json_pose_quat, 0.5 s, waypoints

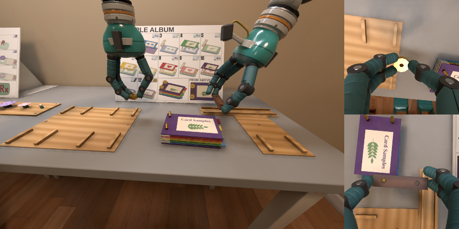R 469 -138 80, 6 43 -90, 100 -4 4, 82, tips 0 -54 146, 12 41 147, -12 49 147. L 504 86 84, 0 1 -100, -5 -100 -1, 15, tips 0 18 145, 12 -13 146, -12 -15 146. Base. Head -3 30. Camera 198 -5 189, 87 -4 -50, -5 -100 0
{"right": {"position": [0.469, -0.138, 0.080], "rotation": [0.138, -0.699, -0.679, -0.175], "gripper": 0.082, "thumb": [0.000, -0.054, 0.146], "index": [0.012, 0.041, 0.147], "middle": [-0.012, 0.049, 0.147]}, "left": {"position": [0.504, 0.086, 0.084], "rotation": [0.003, -1.000, 0.024, 0.002], "gripper": 0.015, "thumb": [0.000, 0.018, 0.145], "index": [0.012, -0.013, 0.146], "middle": [-0.012, -0.015, 0.146]}, "base": [0.000, 0.000, 0.000], "head": [-0.052, 0.522]}

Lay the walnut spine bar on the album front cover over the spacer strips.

{"right": {"position": [0.443, -0.028, 0.077], "rotation": [0.138, -0.704, -0.675, -0.176], "gripper": 0.067, "thumb": [0.000, -0.049, 0.146], "index": [0.012, 0.042, 0.147], "middle": [-0.012, 0.041, 0.147]}, "left": {"gripper": 0.000, "thumb": [0.000, 0.013, 0.143], "index": [0.012, -0.010, 0.145], "middle": [-0.012, -0.008, 0.144]}}
